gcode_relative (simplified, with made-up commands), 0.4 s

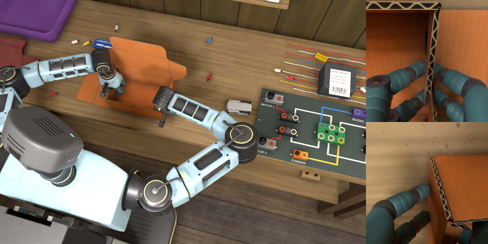R 463 -131 29, 31 10 -95, -2 100 10, 6, tips 19 -3 131, 19 19 130, -19 19 130, -19 -2 130. L 491 105 21, 4 0 -100, 0 100 0, 0, tips 18 6 130, 19 -7 131, -19 -1 129, -19 12 130. Base. Camera -65 -378 1181, 38 14 -91, 26 -96 -4

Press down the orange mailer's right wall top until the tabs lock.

T1 G91 G1 X-0.3 Y0.2 Z-3.8 A0.0 B0.0 C0.0 S0.0
T1 M100 (thumb) 0.0 8.0 -4.8
T1 M100 (index) 0.0 -13.4 -6.2
T1 M100 (middle) 0.0 -12.7 -5.6
T1 M100 (ring) 0.0 12.2 -7.4
T2 G91 G1 X0.9 Y-0.7 Z2.6
T2 M100 (thumb) 0.1 1.0 0.3
T2 M100 (index) 0.0 -1.0 1.3
